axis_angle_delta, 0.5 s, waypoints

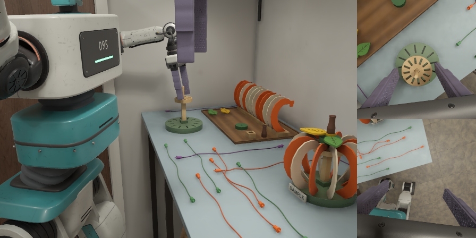R 396 -191 404, 0 0 -100, 0 -100 0, 128. L 227 561 147, 18 -2 -98, -10 -100 0, 84. Base. Camera 487 -731 459, -20 93 -30, 98 21 -2

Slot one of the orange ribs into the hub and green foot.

right position: 0.0 0.0 0.0
left position: 10.9 -1.6 2.3; rotation: -0.04 0.17 0.99 9.1
base: 0.0 0.0 0.0
